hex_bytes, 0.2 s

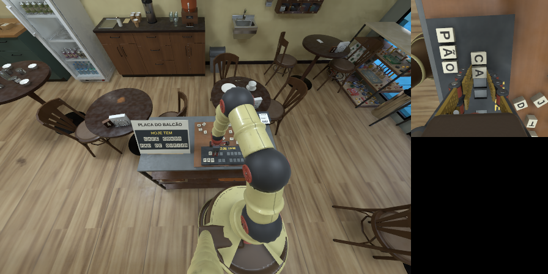R 77 1015 453, 0 100 0, -2 0 100, 30. Base. Head -2 59. Camera 1068, 0 86 51, 100 0 0

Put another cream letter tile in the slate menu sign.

8007FF7FC800800800A98800800800800800
